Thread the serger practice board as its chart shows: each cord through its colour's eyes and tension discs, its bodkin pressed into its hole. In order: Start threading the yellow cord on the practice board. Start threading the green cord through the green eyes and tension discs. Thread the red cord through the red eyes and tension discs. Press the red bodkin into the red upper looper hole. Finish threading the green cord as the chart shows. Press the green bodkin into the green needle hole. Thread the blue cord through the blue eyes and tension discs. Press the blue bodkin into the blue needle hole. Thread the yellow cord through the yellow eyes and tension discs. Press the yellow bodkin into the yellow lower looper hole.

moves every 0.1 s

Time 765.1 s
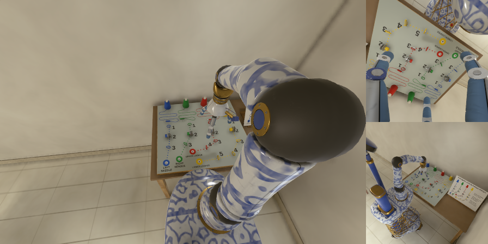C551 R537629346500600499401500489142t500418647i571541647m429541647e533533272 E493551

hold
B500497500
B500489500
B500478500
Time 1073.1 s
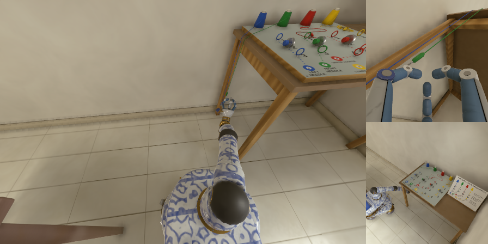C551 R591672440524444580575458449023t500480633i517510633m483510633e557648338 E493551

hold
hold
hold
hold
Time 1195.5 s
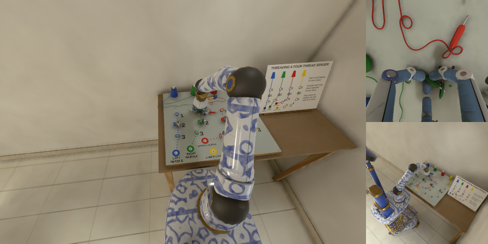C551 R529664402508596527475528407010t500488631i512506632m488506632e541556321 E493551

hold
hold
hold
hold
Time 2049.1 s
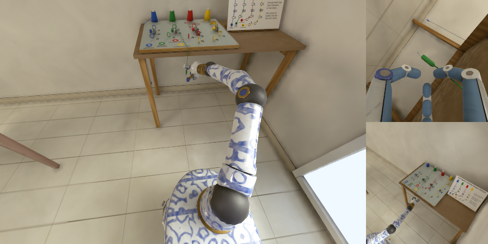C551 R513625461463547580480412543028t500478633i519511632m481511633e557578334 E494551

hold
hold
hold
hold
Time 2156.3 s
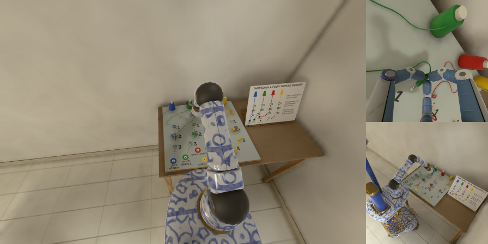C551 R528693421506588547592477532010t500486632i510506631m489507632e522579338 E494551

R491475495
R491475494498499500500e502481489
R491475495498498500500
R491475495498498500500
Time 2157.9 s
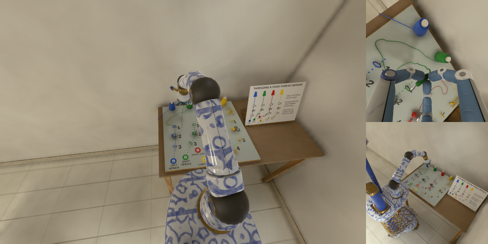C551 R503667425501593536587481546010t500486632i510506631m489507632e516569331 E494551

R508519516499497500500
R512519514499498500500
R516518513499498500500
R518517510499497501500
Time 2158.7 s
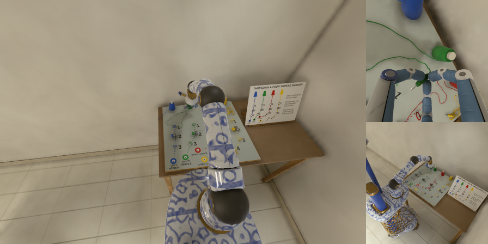C551 R516684430498595532583484553010t500486632i510506631m489507632e526584340 E494551

R510520487499498500500
R507520484498498500500
R505519482
R503518481499499500500
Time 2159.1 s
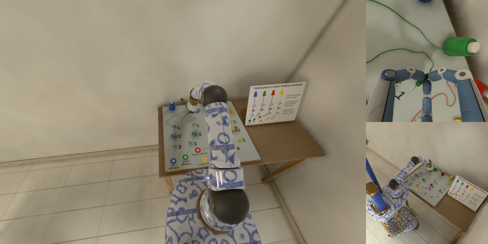C551 R519693423497595530582485556010t500486632i510506631m489507632e528584340 E494551

R503516480
R503515480
R502514480
R501511484
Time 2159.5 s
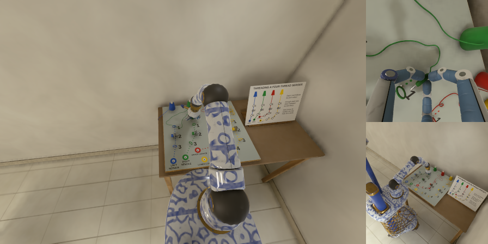C551 R519700414497595530581485556010t500486632i510506631m489507632e528582340 E494551

R502507488499500500500
R501504493
hold
hold
hold
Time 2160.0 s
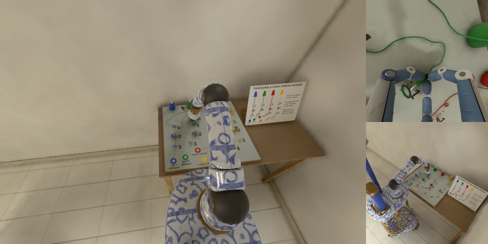C551 R520701412497596529581485556010t500486632i510506631m489507632e528581339 E494551

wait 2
R500499500
Re503501498
Re504503497
R501499500e502504496
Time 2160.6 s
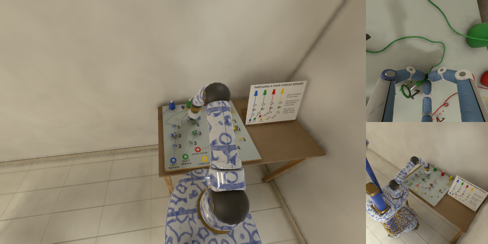C551 R520698412497596529581485556010t500486632i510506631m489507632e529579339 E494551

Re501504495
Re501505494
Re501506494
Re501506493
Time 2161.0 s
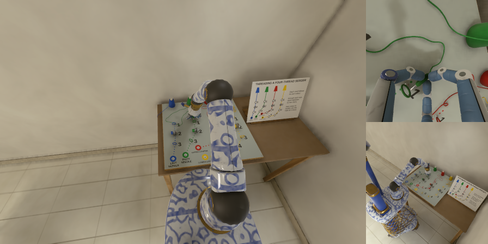C551 R520691412497596529581485556010t500486632i510506631m489507632e529574336 E494551

Re501507493
Re501508493
Re501508492
Re501509492
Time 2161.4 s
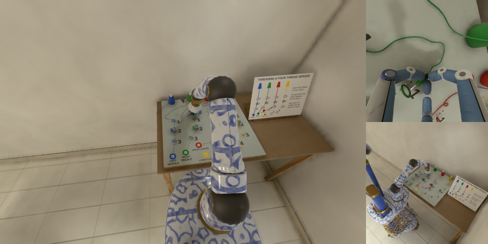C551 R520682412497596529581485556010t500486632i510506631m489507632e530569333 E494551

Re501509492
Re501509492
Re502510492
R500500500e502511492
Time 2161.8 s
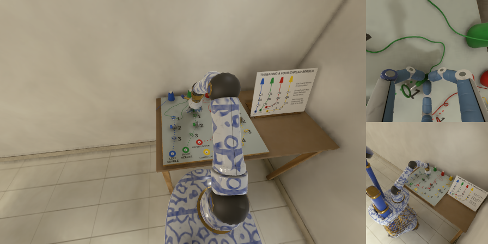C551 R520673412497596529581485556010t500486632i510506631m489507632e530564330 E494551

Re501510493
Re501508495
Re501506496
R500501500e500505497
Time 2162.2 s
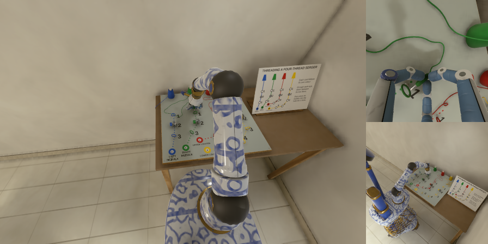C551 R520667412497596529581485556010t500486632i510506631m489507632e531562327 E494551

Re500504498
hold
hold
hold
hold
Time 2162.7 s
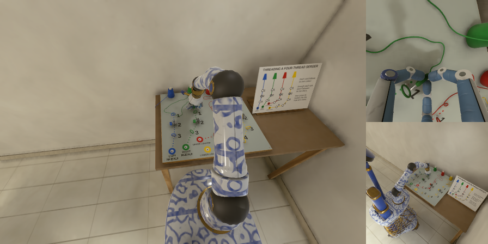C551 R520666412497596529581485556010t500486632i510506631m489507632e531562327 E494551

R500503497501499500500
R501505494502499500500
R501504492
R501504491501500501500
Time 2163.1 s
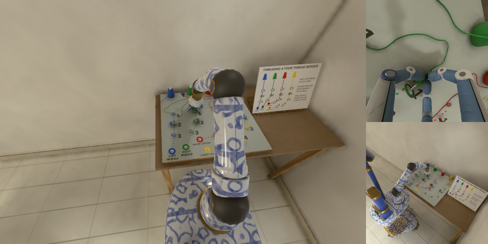C551 R520668410497595531581484557010t500486632i510506631m489507632e531560326 E494551

R501503491502500501500
R501501492
R500500495
hold
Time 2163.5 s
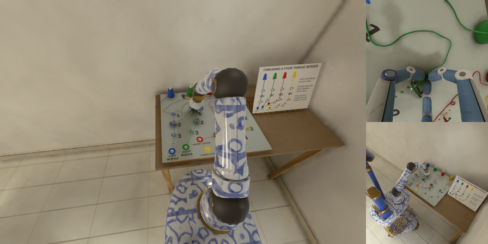C551 R520669407496594533581484556010t500486632i510506631m489507632e531558324 E494551

hold
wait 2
R500501500
R500502500
R500503500
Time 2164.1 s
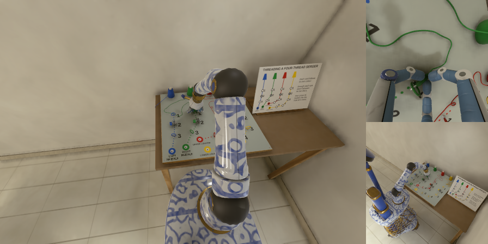C551 R520669407496594533581484556010t500486632i510506631m489507632e531559324 E494551

R500503500
hold
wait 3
R500501500
hold
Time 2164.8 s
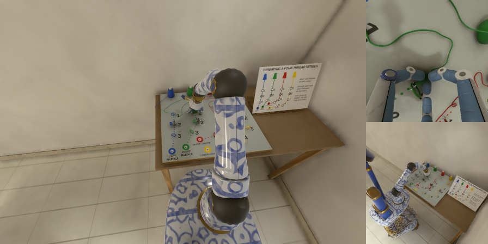C551 R520670407496594532581484556010t500486632i510506631m489507632e531559325 E494551

hold
hold
hold
R501500500
hold
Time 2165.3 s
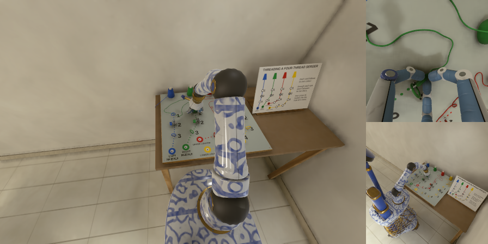C551 R520670407496594533581484556010t500486632i510506631m489507632e531559325 E494551

hold
hold
R500501500
hold
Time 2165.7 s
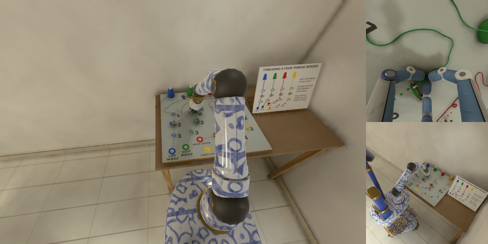C551 R520671407496595532581484556010t500486632i510506631m489507632e531559325 E494551

hold
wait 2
R500501500
hold
hold
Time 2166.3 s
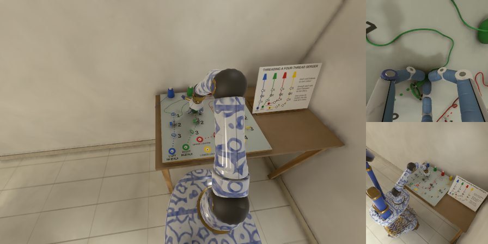C551 R520671407496594533581484556010t500486632i510506631m489507632e531559325 E494551

hold
hold
hold
R500500500
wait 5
R500500499
hold
R500500499
hold
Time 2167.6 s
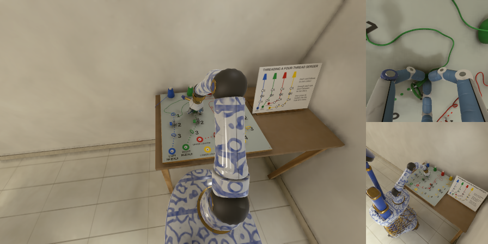C551 R520671407496594532581484556010t500486632i510506631m489507632e531559325 E494551

hold
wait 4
R500499500
hold
hold
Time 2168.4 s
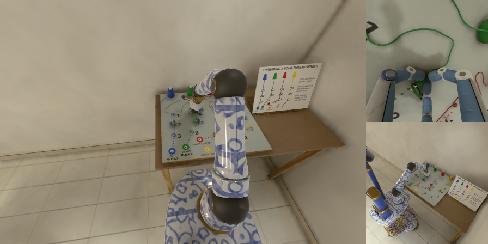C551 R520670407496595532581484556010t500486632i510506631m489507632e531559325 E494551

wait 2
Rm501499500
Rt500500499m501500500
Rt500499500i501501500m499501500
hold
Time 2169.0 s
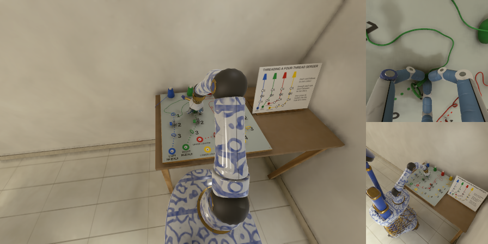C551 R520670407496594532581484556011t500486632i511506631m489507632e531559325 E494551

Rt500499500
hold
Ri501500500
Rm499500500
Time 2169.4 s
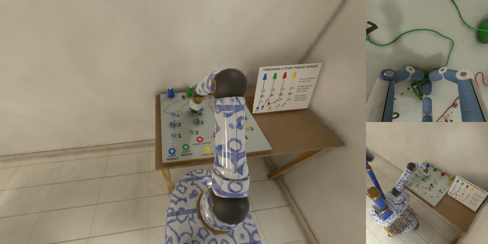C551 R520670407496594532581484556013t500485632i511507631m488508632e531559325 E494551

hold
Rt500500501i501501501
Ri501501501
Rt500499501m499500501
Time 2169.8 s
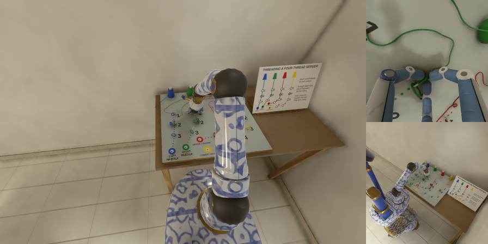C551 R520670407496594532581484556014t500485633i513507632m487508632e531559325 E494551

Ri501501501
hold
hold
Rt500499500i502501500m499501500
hold
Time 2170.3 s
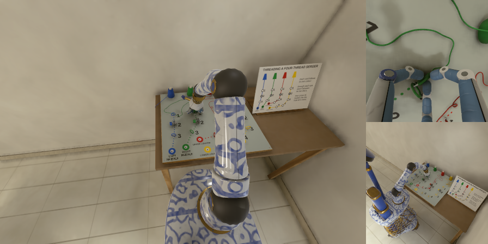C551 R520670407496594532581484556016t500484633i514508632m486508633e531559325 E494551

Rt500499500
hold
hold
hold
Rt500498500i502501500m498501500
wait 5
R500500501502500500500
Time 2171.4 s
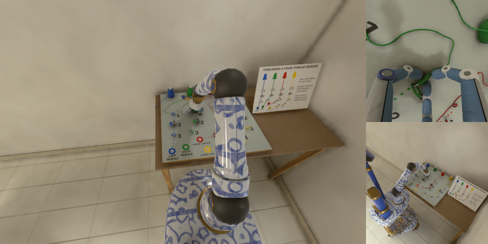C551 R520670407496594532581484556022t500481633i517510632m484510633e531559325 E494551

R500500501503501500500
R500500501504502500500
R501500502504502501500
hold
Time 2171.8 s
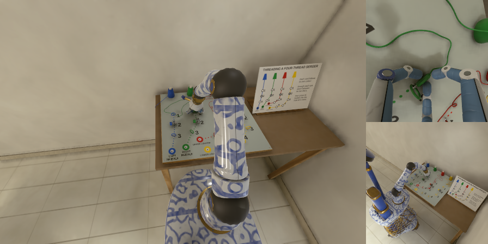C551 R521670408496593538582481554022t500481633i517510632m484510633e531558324 E494551

R500499500501500500500
R500499500
hold
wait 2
R500500500t500503500i498499500m502498500
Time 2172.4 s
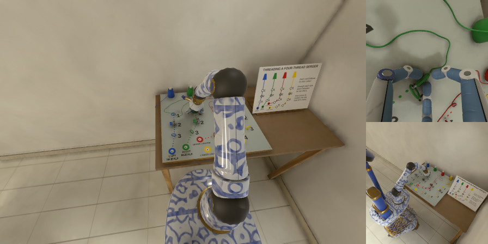C551 R521670408496592538582481553022t500481633i517510632m484510633e531558324 E494551

Rt500506500i496498500m504497500
hold
Ri496497500m504498500
Rt500501499i498499499m502499499
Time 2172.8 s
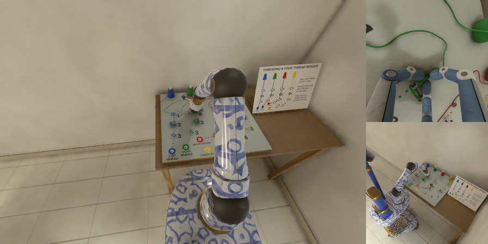C551 R521670408496592538582481553012t500487633i512507632m488507633e530558324 E494551

Ri499499499m502499498
Rt500502499i498499499m503498498
hold
Rm502498499
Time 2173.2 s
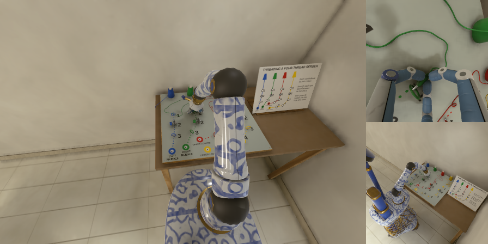C551 R521670408496592538582481553010t500487633i511506631m489507632e530558324 E494551

hold
hold
R500500499m501498499
R500500498
R500499498
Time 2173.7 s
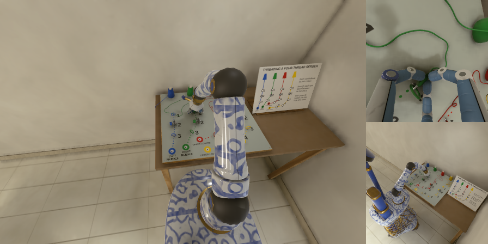C551 R521670407496592538582481553010t500487633i510506631m489507632e530558324 E494551

R500499498
R500500498
hold
hold
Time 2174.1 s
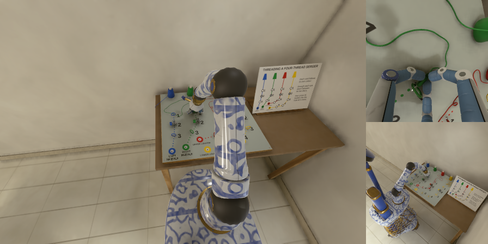C551 R521670407496592538582481553010t500487633i510506631m489507632e530558323 E494551

hold
hold
hold
hold
R500500499
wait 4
Rt500501499m500499500
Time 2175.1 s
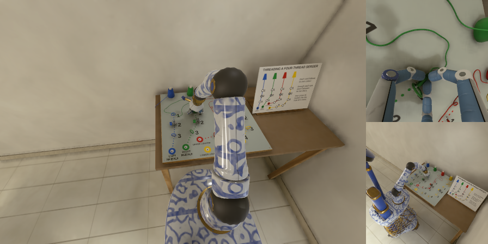C551 R521670406496592538582481553010t500487633i510506631m489507632e530558323 E494551

Rt500500499m501500500
Rt500499500i501501500m499500500
Rt500498500i502501500m498501500
hold
hold
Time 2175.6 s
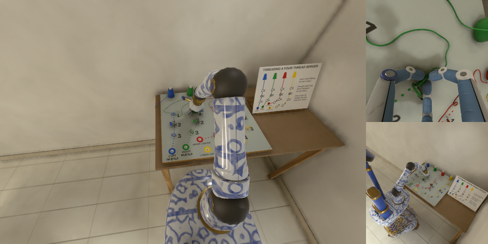C551 R521670406496592538582481553013t500485632i512507631m487508632e530558323 E494551

Rt500499500
hold
Ri501501501
hold
hold
Ri501500501
hold
hold
hold
hold
Rt500498500i502501500m498500500
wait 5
Rt500499500i501501500m499501500
hold
hold
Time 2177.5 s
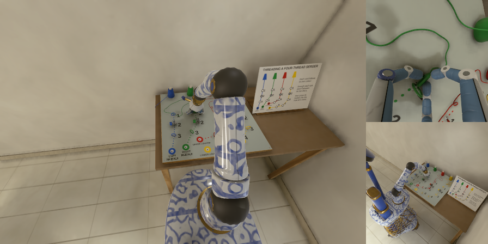C551 R521670406496592538582481553021t500482632i516509633m484509633e530558323 E494551

hold
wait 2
R500496500
R500492500
R500490500
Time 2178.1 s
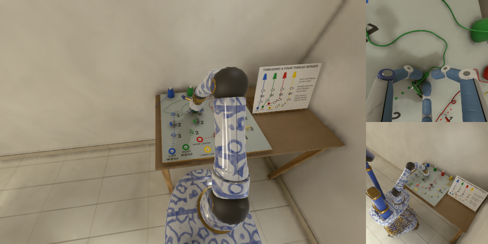C551 R521668406496592539582481553021t500482632i516509633m484509633e530557322 E494551

R500491500
R500491500
R500490499
R500490498
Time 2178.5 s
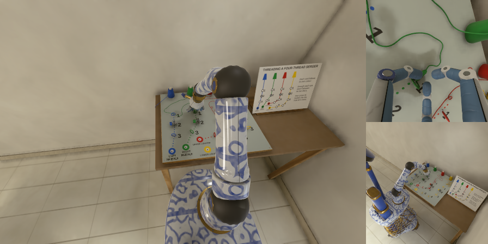C551 R520664406496592539582481553021t500482632i516509633m484509633e531555320 E494551

R500491497t500497500i502501500m498501500
R501490496501500500500t500494500i505503500m495503500
R501488493504499500500
R502489490508498501500m497502500
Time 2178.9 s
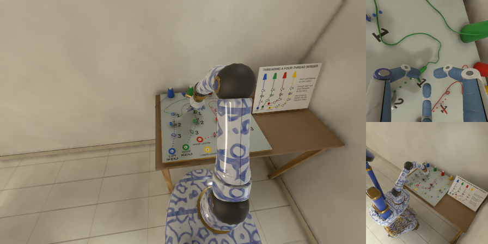C551 R521659404496590543582479553031t500476632i520512633m480511633e531551316 E494551

R502491488512498501500
R502496487512498501500
R502501487510498501500
R502502492506499501500
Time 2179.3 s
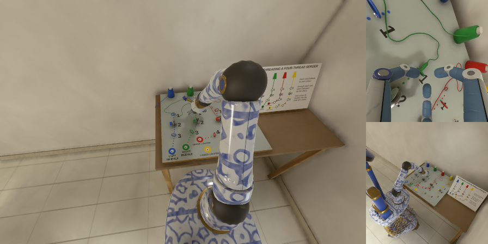C551 R521658399493582556581472552033t500476632i521512633m479512633e532546310 E494551

hold
hold
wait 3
R500500501 B499500500
R499500503 B497500500
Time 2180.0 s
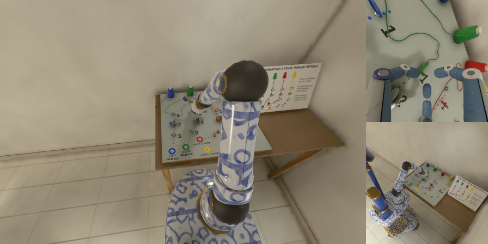C551 R521658399493582557581471552033t500476632i521512633m479512633e532546309 E494551

R499499505 B495500500
R499499507 B494499500
R498500509 B492499500
R498500510 B490499500
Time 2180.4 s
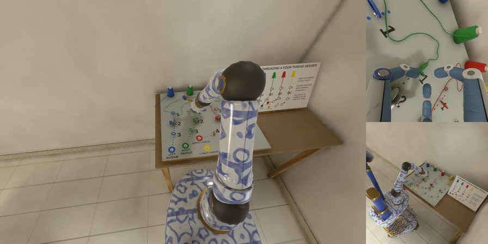C551 R521658402493582557581472552033t500476632i521512633m479512633e532548311 E494551

R498499511 B488500500
R498500513 B487499500
R497500514 B486499500
R498499515 B485499500
